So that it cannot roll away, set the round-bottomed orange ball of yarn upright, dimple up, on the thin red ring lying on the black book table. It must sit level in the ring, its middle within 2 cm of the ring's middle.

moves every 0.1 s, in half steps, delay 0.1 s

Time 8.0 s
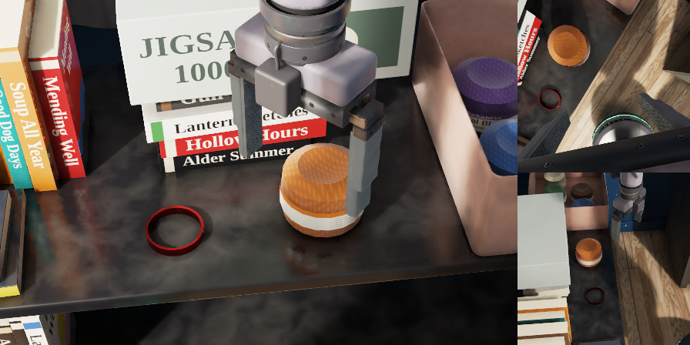C545 R506641387500600500578500438110e477511347

hold
R502500503500498500500
R504506514502490499500
R506512527502482499500
R510516541504474499500
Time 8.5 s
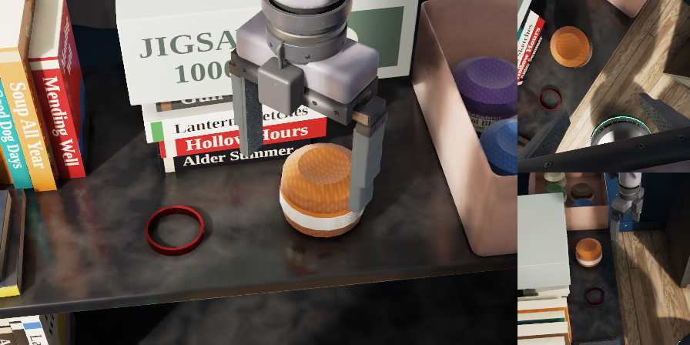C545 R507642389500600501581500442110e477511348

R514520551506466498500
R514524555506462498500
R514526558508462497500
R515528557508462497500
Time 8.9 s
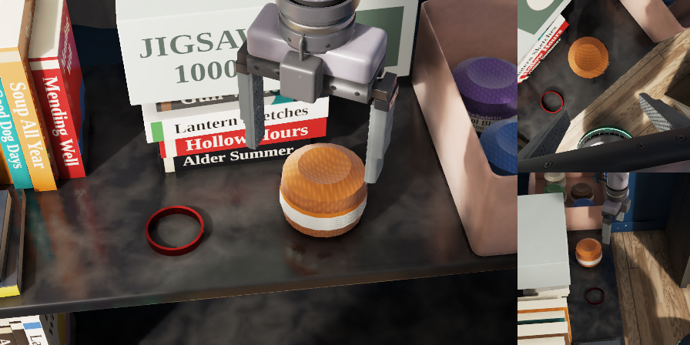C545 R509647400500600504594501465110e479519352

R514530555508462497500
R512534552508464497500
R510538548508464497500
R508544542508464497500
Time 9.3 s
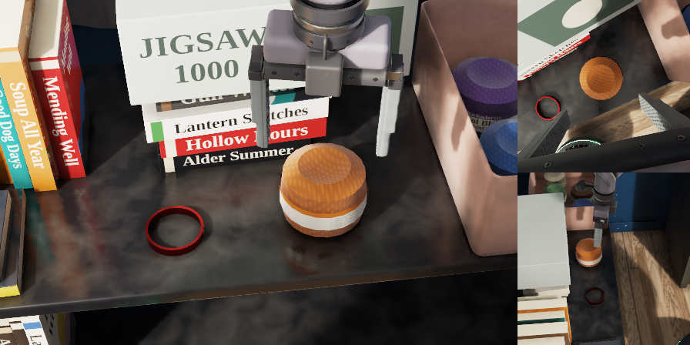C545 R512654412500600508600501492110e481529358

R507546536506468498500
R505542523504482499500
R503532512
R501516504
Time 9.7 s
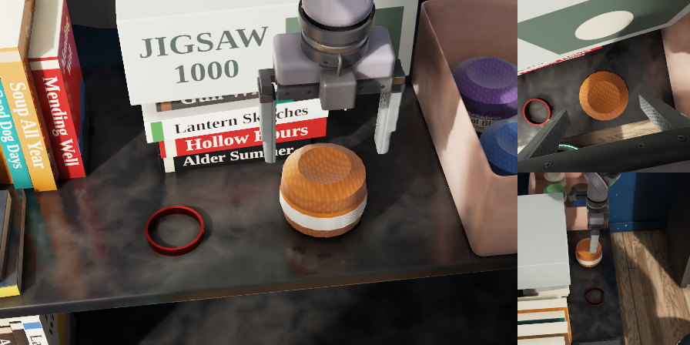C545 R513663418498599511599500511110e482540361

hold
hold
hold
hold
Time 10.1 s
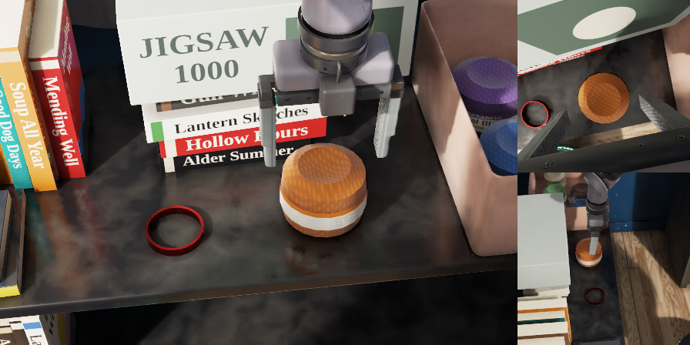C545 R513664419499599512599500511110e483542362

hold
hold
hold
hold
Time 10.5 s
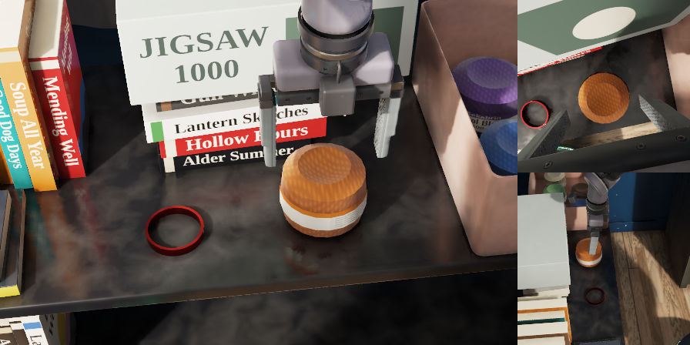C545 R513664419499599512599500510110e483542362

hold
hold
hold
hold
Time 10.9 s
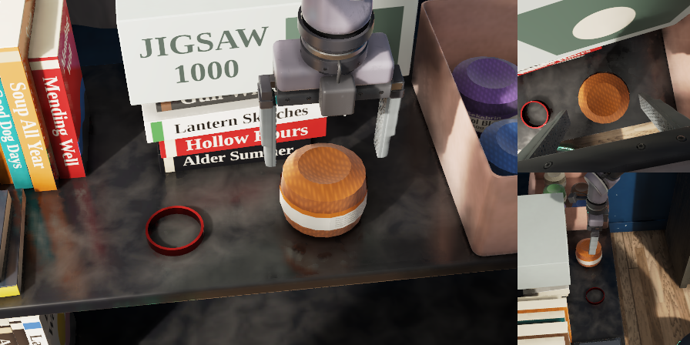C545 R513664419499599512599500510110e483542362

hold
hold
hold
hold
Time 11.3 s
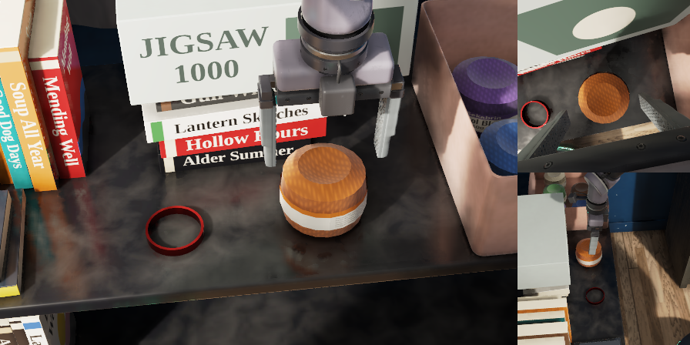C545 R513664419499599512599500510110e483542362

hold
hold
hold
hold
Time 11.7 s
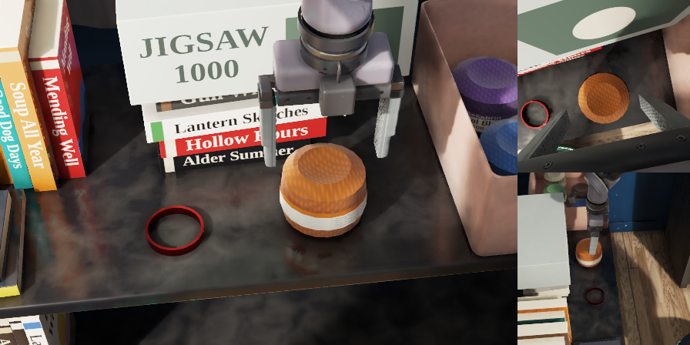C545 R513664419499599512599500510110e483542362

hold
hold
hold
hold
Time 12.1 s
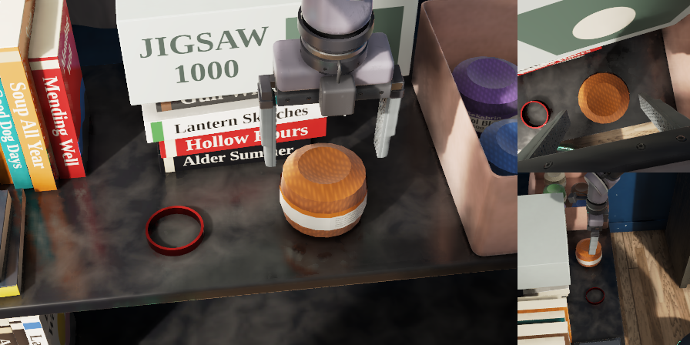C545 R513664419499599512599500510110e483542362

hold
hold
R501512502
R501528504
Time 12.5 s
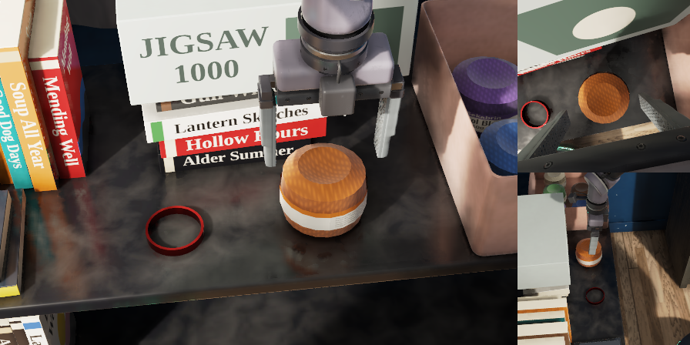C545 R513665419499599512599500510110e483542362

R500550507
R499568510
R499576510
R500570507
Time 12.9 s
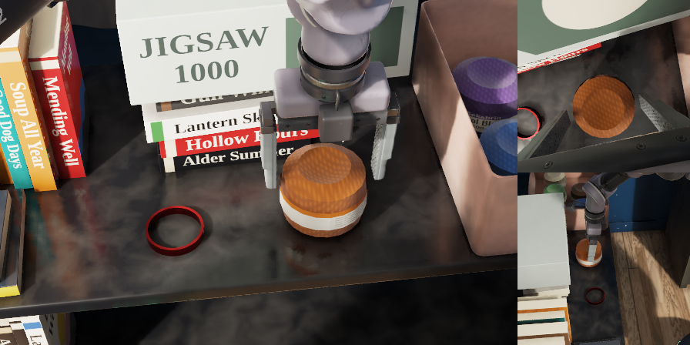C545 R513677420498599511599500511110e483552363

R499550506
R501532504502500499470
R501516504
R501506502
